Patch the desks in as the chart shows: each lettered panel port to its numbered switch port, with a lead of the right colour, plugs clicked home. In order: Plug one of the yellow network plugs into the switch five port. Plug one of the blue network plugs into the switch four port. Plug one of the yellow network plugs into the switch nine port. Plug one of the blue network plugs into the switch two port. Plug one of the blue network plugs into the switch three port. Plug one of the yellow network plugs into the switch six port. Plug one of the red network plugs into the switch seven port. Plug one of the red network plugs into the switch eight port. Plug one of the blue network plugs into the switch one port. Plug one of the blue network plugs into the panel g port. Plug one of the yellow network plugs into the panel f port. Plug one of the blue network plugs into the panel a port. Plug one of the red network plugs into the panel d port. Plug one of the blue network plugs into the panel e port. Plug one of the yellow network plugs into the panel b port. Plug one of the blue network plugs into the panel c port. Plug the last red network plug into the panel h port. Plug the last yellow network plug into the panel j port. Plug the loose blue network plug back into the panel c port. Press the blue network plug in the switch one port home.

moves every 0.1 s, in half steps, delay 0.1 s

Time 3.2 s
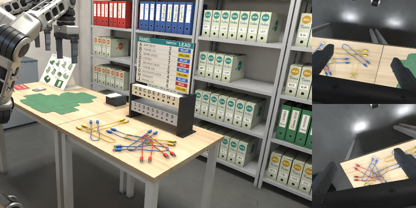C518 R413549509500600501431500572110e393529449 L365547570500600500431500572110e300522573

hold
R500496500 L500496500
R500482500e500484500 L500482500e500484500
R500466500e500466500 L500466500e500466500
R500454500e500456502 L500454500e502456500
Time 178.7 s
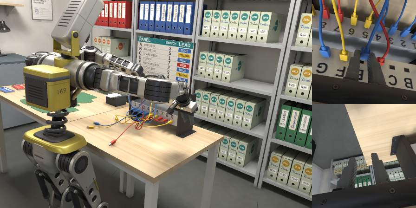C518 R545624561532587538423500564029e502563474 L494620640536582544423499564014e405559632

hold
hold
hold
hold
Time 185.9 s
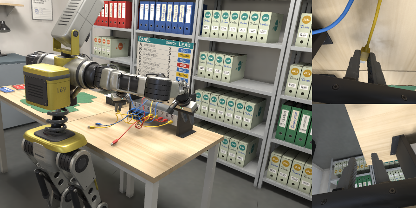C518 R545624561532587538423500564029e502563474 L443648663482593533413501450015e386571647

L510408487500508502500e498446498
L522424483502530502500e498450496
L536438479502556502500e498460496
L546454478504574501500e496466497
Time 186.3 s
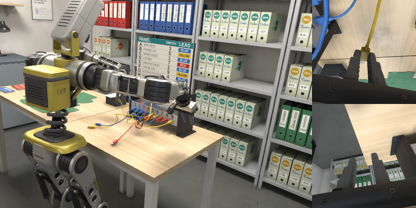C518 R545624561532587538423500564029e502564474 L445630660484592535409500459015e385561647

L549466476504582499500e492474499
L549472474504586499500e488480502
L549472476504586499500e484484504
L550476481504578498500
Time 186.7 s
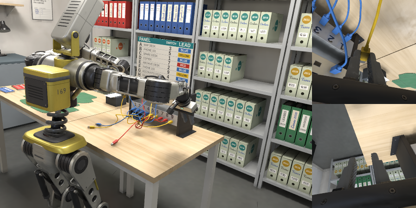C518 R545624561532587538423500564029e502564474 L455622655507591541401500516015e383555647

L549484490504566498500
L545496508502546500500
L541502523502526500500
L536508528500512498500
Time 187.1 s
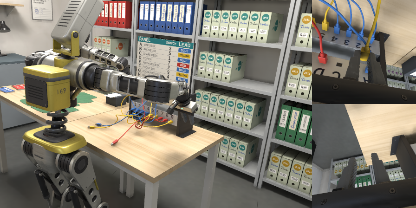C518 R545624561532587538423500564029e502564474 L466618653526590535420500560015e382555648

L528510527
L514506518
hold
hold
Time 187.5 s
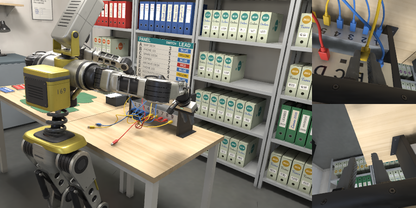C518 R545624561532587538423500564029e502564474 L472620658528590533424500564015e385558647

hold
L507500507498500502500
L512500515
L514500514498500502500
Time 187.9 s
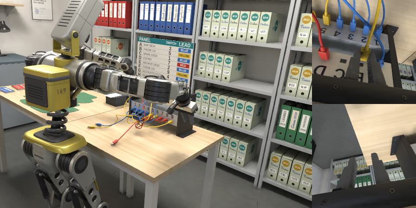C518 R545624561532587538423500564029e502564474 L472620659528590533424500564015e386558646

L514500514
L514500514
L512500517
L515500520
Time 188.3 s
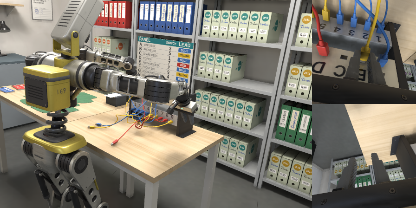C518 R545624561532587538423500564029e502564474 L475620661527591532424500564015e389560645

L517500522
Le509500495
hold
L503502508
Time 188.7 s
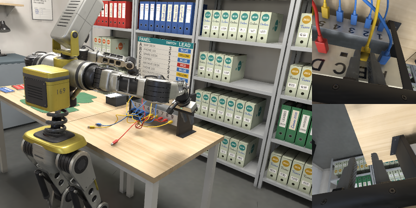C518 R545624561532586538423500564029e502564474 L476620663526592531424500564015e391561644

L498502502
L498500500
L498500500
hold
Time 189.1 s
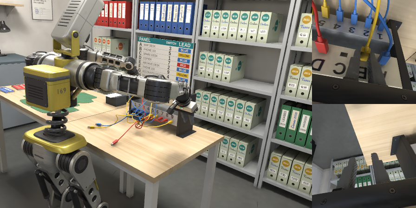C518 R545624561532587538423500564029e502564474 L476620663527591532424500565015e390560645

hold
L498500500500500500511
hold
hold
hold
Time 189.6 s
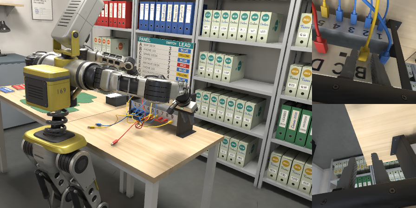C518 R545624561532587538423500564029e502564474 L476620663527591532424500565026e389560645

R491500505500496500500 L499490496
R474502515500490500500 L495472491
R448502533500480500500 L480458488500500500503
R422502548500470500500 L462454489e461464513
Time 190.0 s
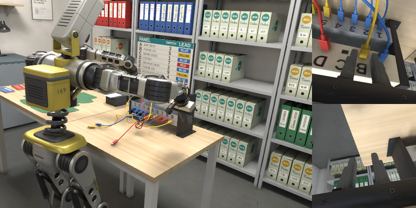C518 R541624563530587540420500560029e502564474 L475616662527591532424500565026e389559645

R405502561500462500500 L435468496e436466522
R396504566500458502500 L406492506502500498500e407478532
R392504568500456502500 L385512513e387492535
R390504569500454500500 L377518516502498500500e381498527
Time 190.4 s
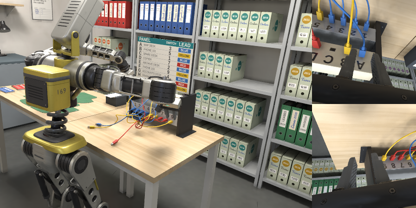C518 R521625576518587547407500536029e506565478 L459611662528590533424500565029e375552650

R390504569500454500500 L375518514502498500500e379504517
R390506569500456500500 L375518514502500500500e374506506
R390504567500456500500 L375516516e372510496
R388504567500456502500 L375516516502500500500e369514485
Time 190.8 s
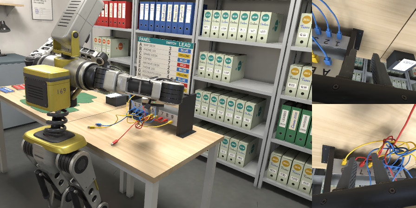C518 R497626591502587550400500503029e515570492 L432615664529589535424500564029e349553653

R389504565500456500500 L377518514502500498500
R389504563500456500500 L377518514
R387502563500456500500 L375516516502500500500
R387504561498456500500 L375516516
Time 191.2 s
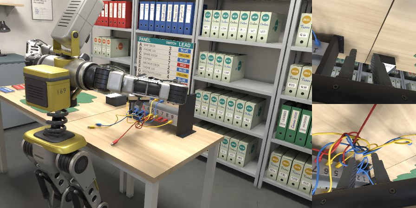C518 R473627604486587547404500471029e522576516 L406618667531588536424500565029e321557648

R389504561500456500500e488518631 L377516516502500500500
R389504561500456502500e476510628 L377516514
R389504561500456502500 L379516514502498498500
R389504561500456500500 L385516513
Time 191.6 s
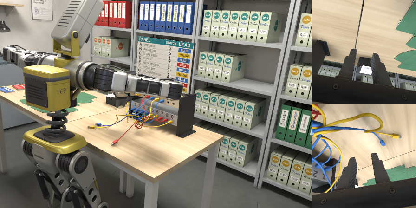C518 R449628617471587539419499441029e520580544 L380621670532587537424500565029e297566631

R396510556500460500500 L403514512502500500500
R410520550502466500500 L429510509
R430534539502474500500 L456506506
R453546528500482502500 L482502502
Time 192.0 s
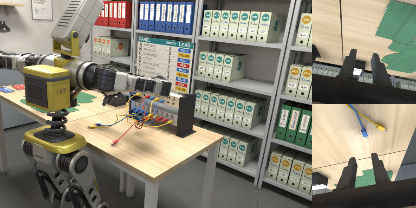C518 R428631629462587530438500421029e508584567 L361624672532587538424500565029e284573612

R472554518500492502500
R483560512
R489562507502498500500e485526506
R491562507
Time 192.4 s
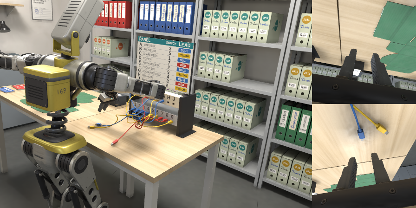C518 R422643633459587527443500418029e502590573 L360624673532587538424500565029e284573610

R491558505500500500500
R493552505
R495536505
hold
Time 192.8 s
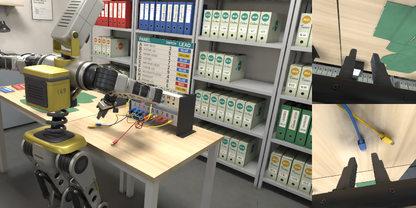C518 R421654634459587527444500417029e498596573 L360624673532587538424500564029e284573610

R500502500
hold
hold
R495514505498502496500
R489526507497502494500
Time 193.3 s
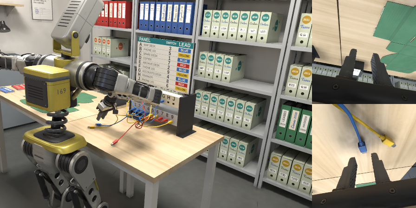C518 R420655634459587527444500417029e498597573 L360624673532587538424500564029e284573610

R485534508495502495500
R487534510495504495500
R491528507
R494522503
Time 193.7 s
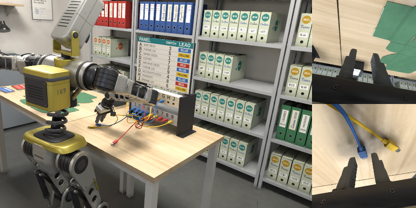C518 R418662636463590525442499419029e493600577 L360624673532587538424500564029e284573610

R498512500
hold
hold
R500500500500500500471
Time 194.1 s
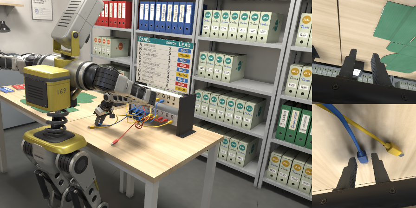C518 R417665636464590525442500419029e491601577 L360624673532587538424500564029e284573610

hold
hold
hold
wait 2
R506482497
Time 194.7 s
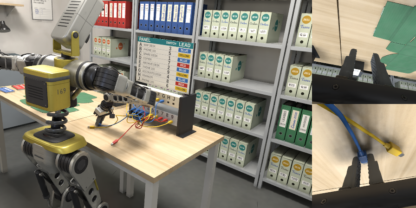C518 R417665636464590525442500419015e491601577 L360624673532587538424500564029e284573610

R509460493
R513438492
R513424492e524456501
R513414492e526448501
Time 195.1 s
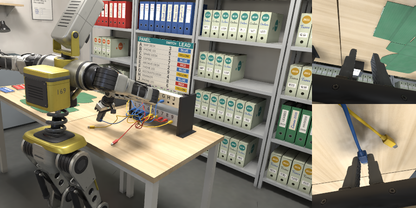C518 R419655635464590526442500419015e494598576 L360624673532587538424500564029e284573610

R513410490 Le500508498
R513410490
R515412492500502500500
R528416498500518500500
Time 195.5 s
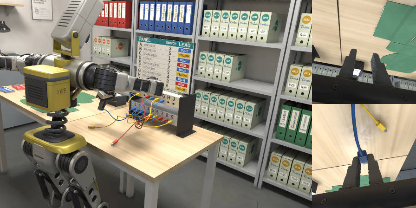C518 R422636633464590526441500419015e500587576 L360624673532587538424500564029e284574610

R543422507500536502500
R563438516504558503500
R577454522507576505500
R584464526507584505500
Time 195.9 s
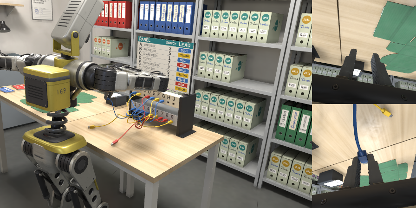C518 R433621635473588538419500442015e505579573 L360624673532587538424500565029e284574610

R586470525506586503500e512480486
R588478525508588501500e505482495
R590486523508588499500e500488502
R589498519508586499500e493498509
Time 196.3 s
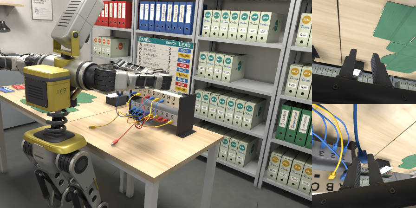C518 R451615640501585552400500502015e508576569 L360624673532587538424500564029e284574610

R585504517508582497500e490504513
R577510520506570497500e488504516
R568512526504554498500
R554512529502534498500
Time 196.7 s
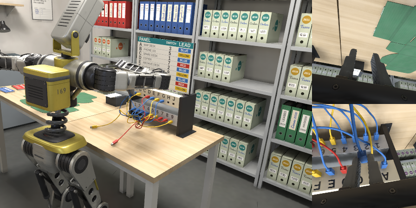C518 R469616644531583547416500554015e507576571 L360624673532587538424500564029e284574610

R542512531502518498500
R532512530
R526510527
R514506516
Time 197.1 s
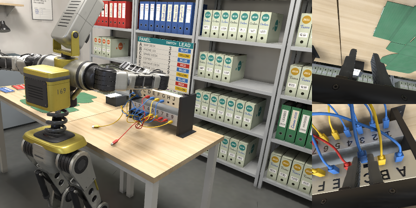C518 R477619651537582544424500564015e505577573 L360624673532587538424500564029e284574610

hold
hold
R500500500
R502500502
R509500505
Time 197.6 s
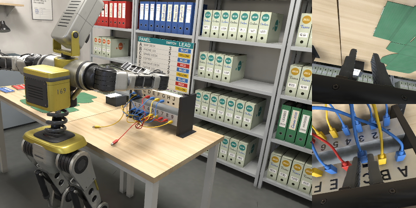C518 R479619652537582544423500564015e505578573 L360624673532587538424500564029e284574610

R515500510502500500500
R516500512
R514500514
R512500515
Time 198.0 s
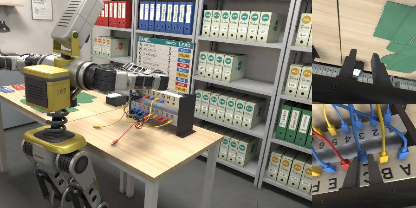C518 R481619654537581545423500564015e505578573 L360624673532587538424500564029e284574610

R512500517
R517500520
R517500520
hold
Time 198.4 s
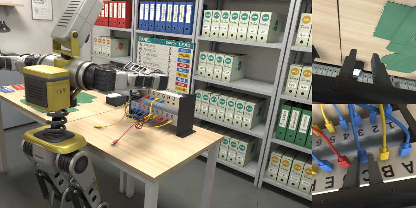C518 R483619656536582544423500564015e505578573 L360624672532587538424500564029e284574610

hold
R504500503
R500500498
R498500498 L500500502
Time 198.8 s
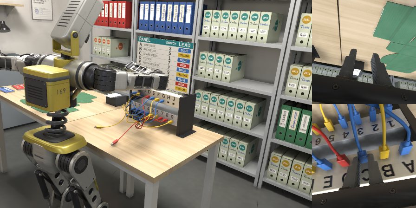C518 R484619657537582544423500564015e504578574 L360624672532587538424500564029e284574610

R498500498e500490502
Re500490502
hold
R498500498500500500511
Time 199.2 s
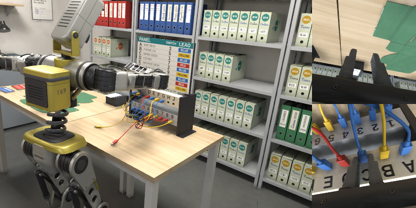C518 R484619657537581545423500564015e505577573 L360624673532587538424500564029e284575610

hold
hold
hold
R500498498
R493482491
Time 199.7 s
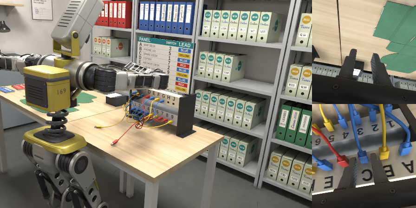C518 R483619657537581545423500564026e505577573 L360624673532587538424500564029e284575610

R486466484500498500507
R476456473501486504500
R469458462499470510500
R462472452498448516500
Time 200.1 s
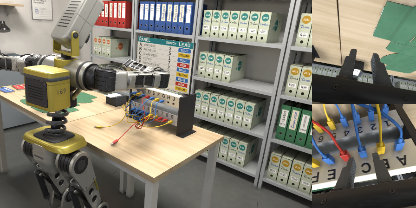C518 R480613653535581547421499561033e506574572 L360624673532587538424500564029e284575610

R457490445497428523500
R454500439493416527500
R453498433489414528500
R453498431485414524500
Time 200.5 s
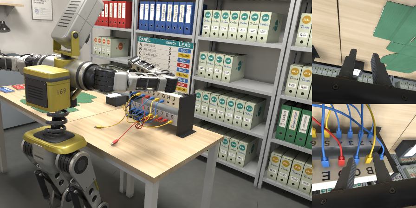C518 R472610642498585552403486518033e516576557 L360624673532587538424500565029e284575610

R457498429480414521500
R458498427476416519500
R460496422474416515500e492500519
R464500420473416511500
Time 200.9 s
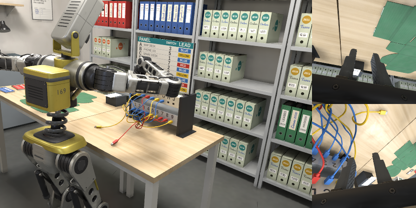C518 R462609627459587526413470462033e518578551 L360624673532587538424500564029e284575610

R468504421473416508500
R470512421470416502500
R474520421471418496500e471500556
R476536422473420491500e473478554
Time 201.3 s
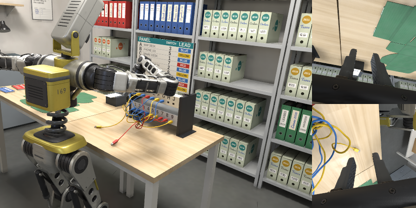C518 R455609610452585480450455426033e514579559 L360624673532587538424500564029e284574610

R480552424474420487500e471462554
R485574429478422485500e465460557
R488592435482428484500e455476560 Le500496500
R491596445486442484500e456498552
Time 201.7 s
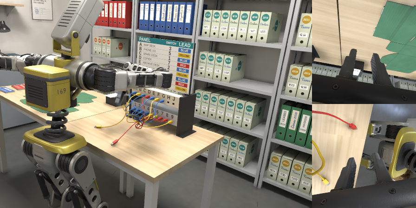C518 R451620594483581444492442419033e508573570 L360624673532587538424500564029e284575610

R494590456492456487500e463518539
R498580468495472493500
R499566478498484496500
R500554484499492496500
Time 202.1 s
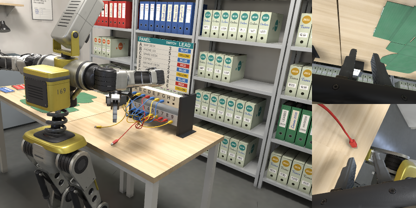C518 R450640584511576436514436425033e500576579 L360624673532587538424500564029e284574610

R500544488
R501526494502500500500
R502510498
hold
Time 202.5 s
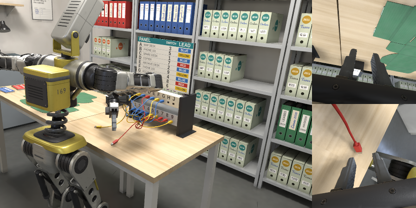C518 R450649582514576437515435426033e498581579 L360624673532587538424500564029e284574610

hold
R499518494491504495496
R501536490485508492500
R502546486483510490500
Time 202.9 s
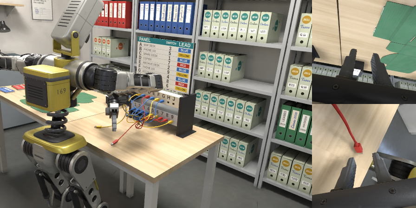C518 R450650581515575435514434427030e498583579 L360624673532587538424500564029e284574610

R504546481483508490500
R503538479489504493500
R504528481496502497500
R504520483
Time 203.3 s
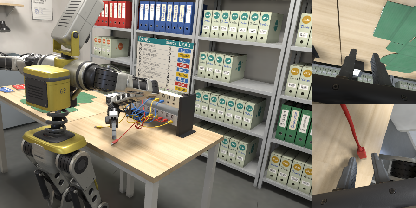C518 R451660577515566426505425434029e494590580 L360624673532587538424500564029e284574610

R504518483e503502496
R503510490
hold
hold
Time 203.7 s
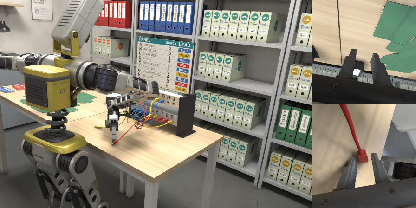C518 R451663575515565426505425434029e494591579 L360624673532587538424500564029e284574610

R501504496500500500472
hold
hold
hold
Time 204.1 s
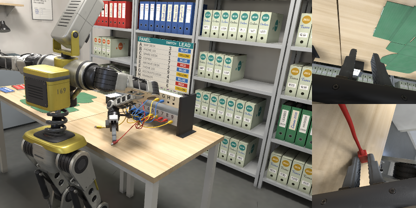C518 R451663575515566426505425434015e494591579 L360624673532587538424500564029e284574610

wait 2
R499486508
R497466521
R494440529
R494422531e502454514
